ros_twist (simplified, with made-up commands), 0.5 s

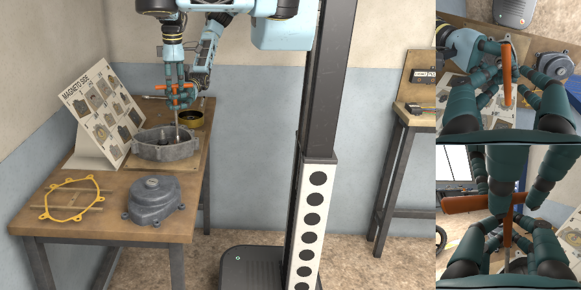R 368 26 1059, 27 96 0, 96 -27 1, 0, tips 19 -4 130, 19 6 130, -19 5 131, -19 -5 131. L 362 14 1114, 0 0 -100, -19 98 0, 34, tips 19 25 131, 19 -25 131, -19 -25 131, -19 24 131. Base. Camera 157 1164 1520, 5 -88 -47, -100 -6 0

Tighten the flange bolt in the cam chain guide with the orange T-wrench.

right_twist: {linear: {x: 0.000, y: 0.000, z: 0.000}, angular: {x: 0.00, y: 0.00, z: 0.00}}
right_gripper: {position: 0.000}
right_thumb: {thumb_x: 0.000, thumb_y: 0.000, thumb_z: 0.000}
right_index: {index_x: 0.000, index_y: 0.000, index_z: 0.000}
right_middle: {middle_x: 0.000, middle_y: 0.000, middle_z: 0.000}
right_ring: {ring_x: 0.000, ring_y: 0.000, ring_z: 0.000}
left_twist: {linear: {x: -0.001, y: -0.001, z: 0.025}, angular: {x: 0.00, y: 0.00, z: 0.00}}
left_gripper: {position: 0.041}
left_thumb: {thumb_x: 0.000, thumb_y: 0.000, thumb_z: 0.000}
left_index: {index_x: 0.000, index_y: 0.003, index_z: 0.001}
left_middle: {middle_x: 0.000, middle_y: 0.000, middle_z: 0.000}
left_ring: {ring_x: 0.000, ring_y: 0.000, ring_z: 0.000}
cmd_vel: {linear: {x: 0.000, y: 0.000}, angular: {z: 0.000}}
